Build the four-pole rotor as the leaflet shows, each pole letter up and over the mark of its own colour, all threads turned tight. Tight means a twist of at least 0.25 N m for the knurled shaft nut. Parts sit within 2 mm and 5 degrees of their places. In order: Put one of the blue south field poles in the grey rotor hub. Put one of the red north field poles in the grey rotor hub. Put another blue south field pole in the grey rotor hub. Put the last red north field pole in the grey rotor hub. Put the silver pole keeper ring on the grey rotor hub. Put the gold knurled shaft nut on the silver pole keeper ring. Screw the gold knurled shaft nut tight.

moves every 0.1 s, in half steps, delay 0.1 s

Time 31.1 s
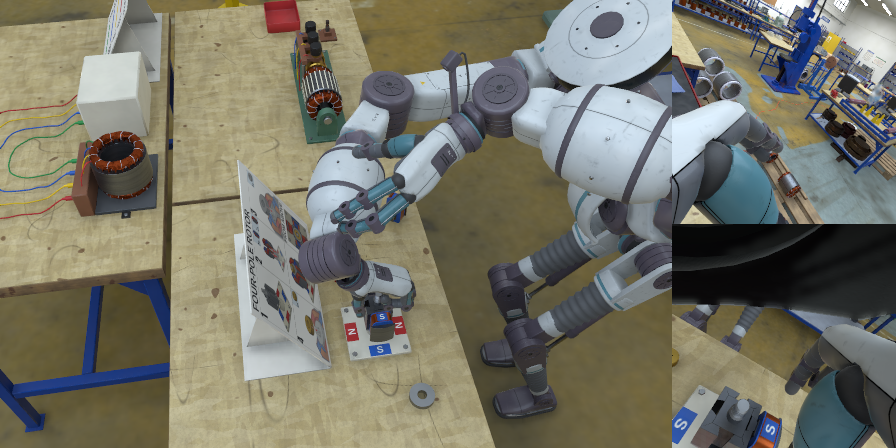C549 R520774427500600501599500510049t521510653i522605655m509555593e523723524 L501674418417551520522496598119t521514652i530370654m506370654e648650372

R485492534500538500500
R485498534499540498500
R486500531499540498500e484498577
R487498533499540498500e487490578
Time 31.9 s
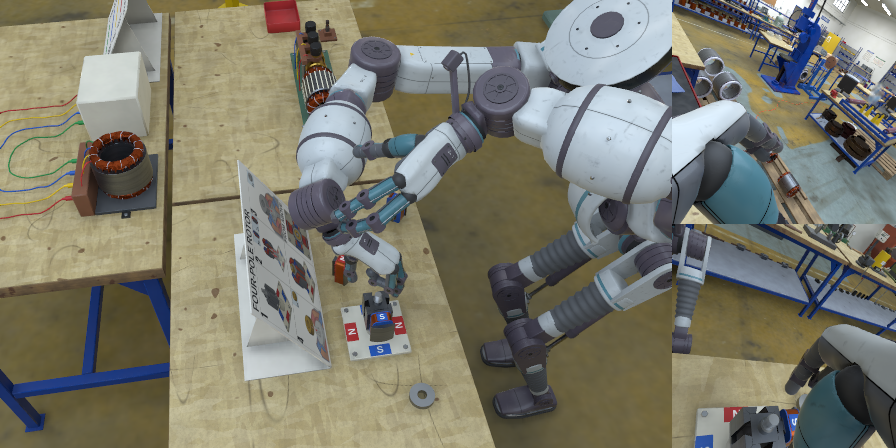C549 R514771440499600501591501458049t521511653i522605655m509555593e517719551 L501674418417551520522496598119t521514652i530370654m506370654e648650372

R486498531499540498500
R486498531500540500500
R490502534500540500500
R487498533498540501500e505480571
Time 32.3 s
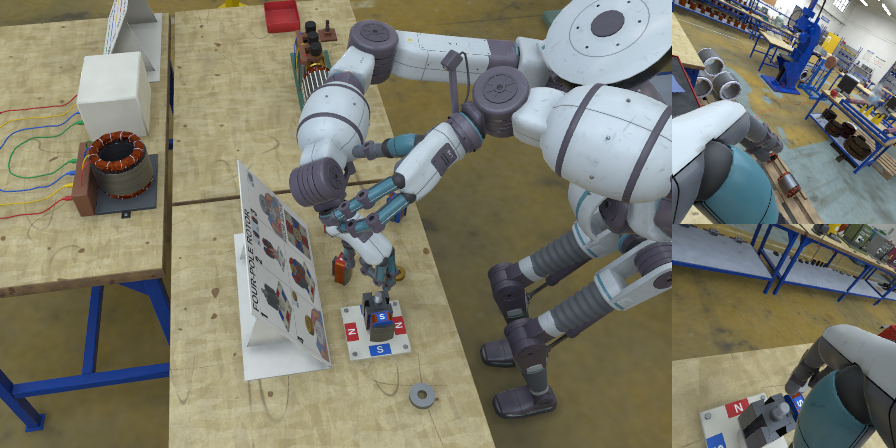C549 R512771446500600501575501434049t521511653i522605655m509555593e516717566 L501674418417551520522496598119t521514652i530370654m506370654e648650372

R487496533498540501500e509476569
R487496533498540501500e511476568
R489498532497540499500e512476561
R486498531498540501500
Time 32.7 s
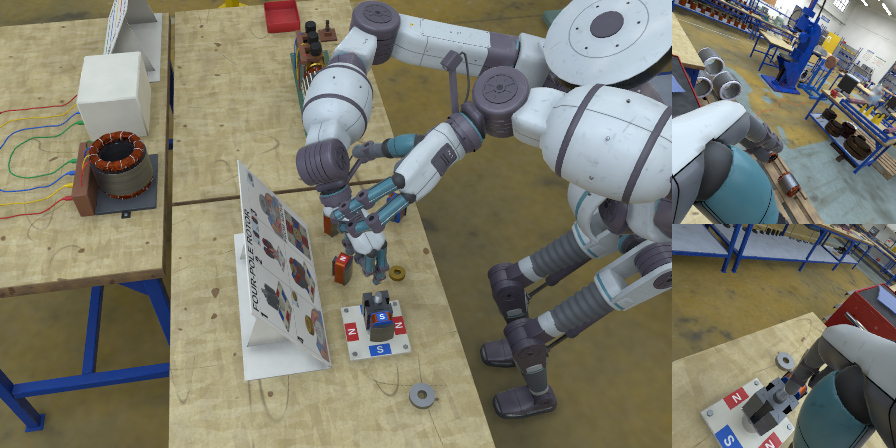C549 R509770453500600500554501416049t521510653i522605655m509555593e518713579 L501674418417551520522496598119t521514652i530370654m506370654e648650372

R487500533500540500500
R486496531500540500500
R486498531500540500500e521462552
R488498530498540501500e523456547
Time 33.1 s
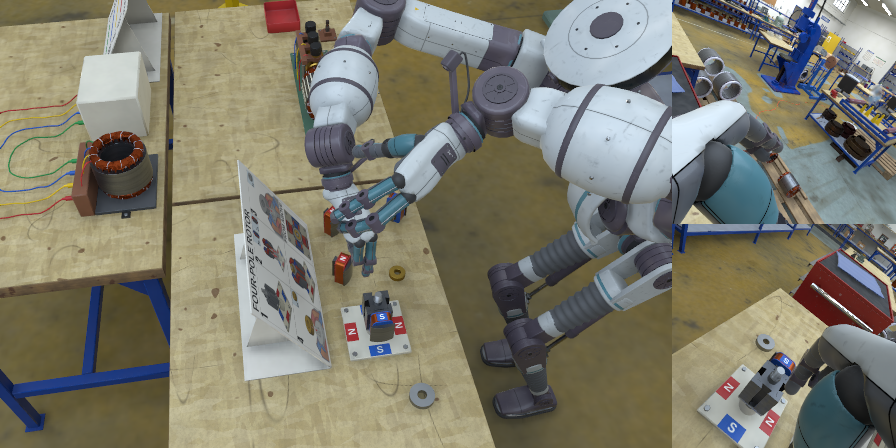C549 R506770459500600500528500404049t521511653i522605655m509555593e521707590 L501674418417551520522496598119t521514652i530370654m506370654e648650372

R487498533498540501500e525450543
R489498532500540500500e526448536
R487498533500540500500e528446531
R486498531501538502500e529442524
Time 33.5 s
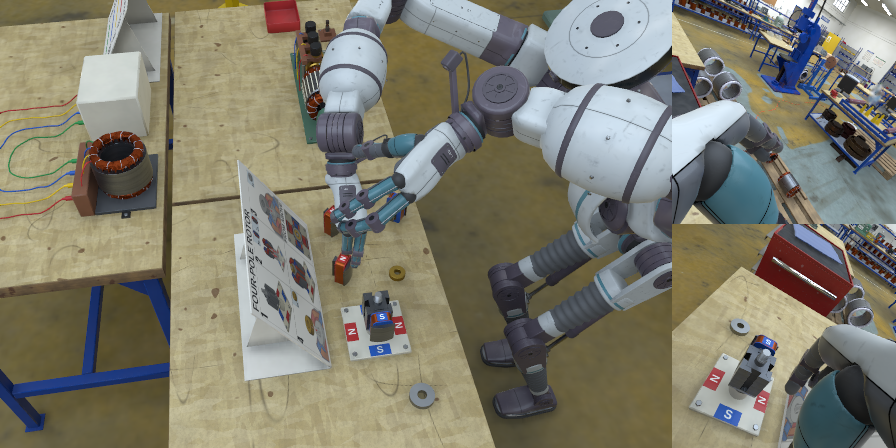C549 R504770465501600500501500400049t521510653i522605655m509555593e526697599 L501674418417551520522496598119t521514652i530370654m506370654e648650372

R487498533501538502500e531440523
R488496530501540502500e533436517
R490504529500538500500e531440509
R490514525500532500500e520466508
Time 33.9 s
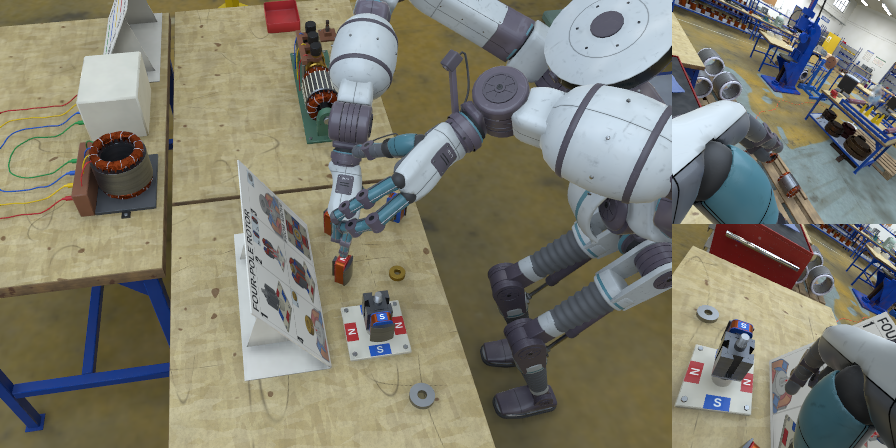C549 R501770471500600500473500404049t521510653i522605655m509555593e532686603 L501674418417551520522496598119t521514652i530370654m506370654e648650372

R492534520501524502500e502502508
R494556514501516502500e492518502
R497568508501508502500e488520493
R498568501500504500500e485522487
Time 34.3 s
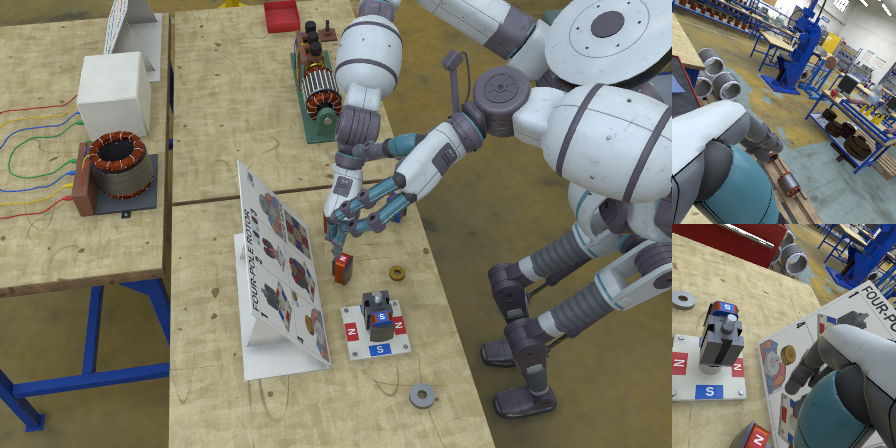C549 R500777475500600500459500409049t521510653i522605655m509555593e534683605 L501674418417552520522496598119t521514652i530370654m506370654e648650372

R499558498e485522487
R500546500e489516492
R501524502
R503510501
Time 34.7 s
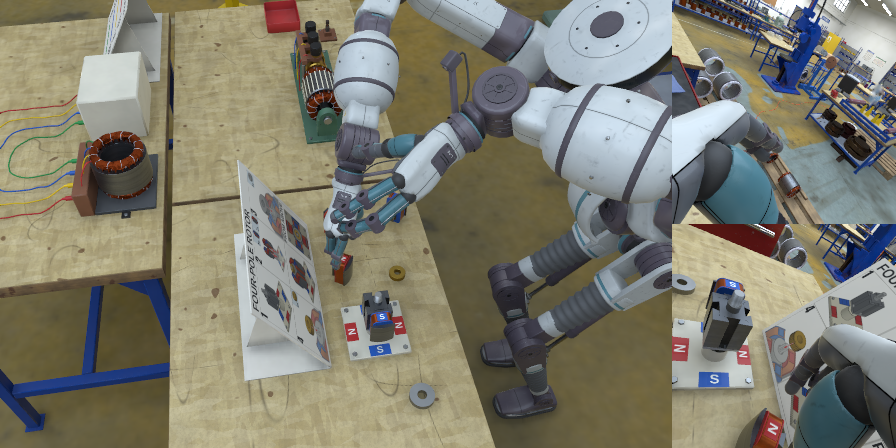C549 R500788475501600500458500409049t521510653i522605655m509555593e531687602 L501674418417552520521496598119t521514652i530370654m506370654e648650372

R500500500
hold
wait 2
R498500501
R496500502 B499501500
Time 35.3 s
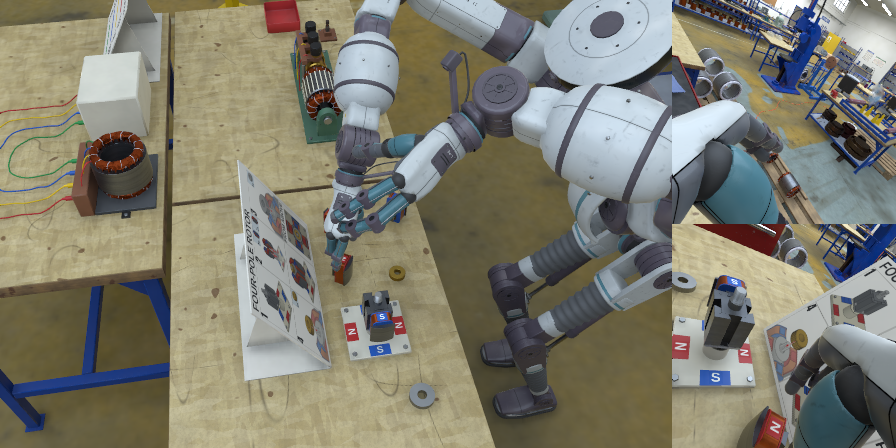C549 R500789475500600500458500409049t521510653i522605655m509555593e531688602 L501674418417552520521496598119t521514652i530370654m506370654e648650372

R495500504 B498502500
R495498504 B497503500
R494498505 B497504500
R492500506 B496504500
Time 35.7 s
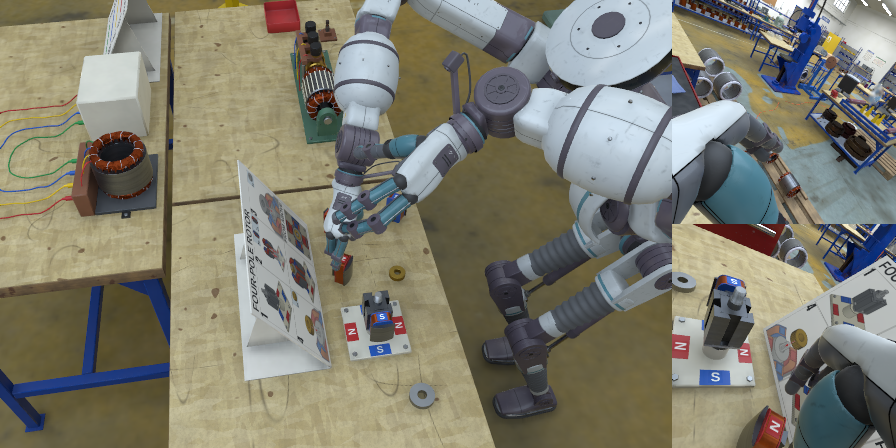C549 R500789475500600500458500409049t521510653i522605655m509555593e531688602 L502674417417552520521496598119t521514652i530370654m506370654e649650372

R489500510 B495505500
R487500511 B495505500
R488498512 B495506500
R487500511 B494507500
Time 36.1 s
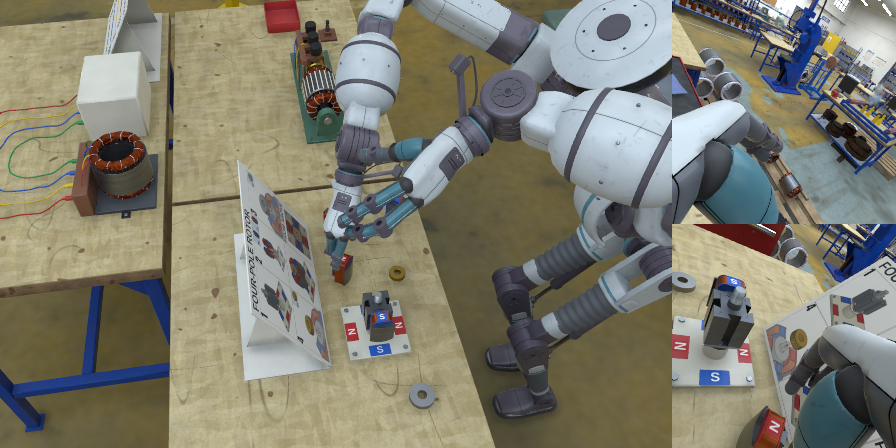C549 R499789475500600500458500409049t521510653i522605655m509555593e534689602 L504674415417552520522496598119t521514652i530370654m506370654e651650370

R486500513 B493508500
R485500514 B492508500
R485500514 B492508500
R481500516e503504510 B492509500
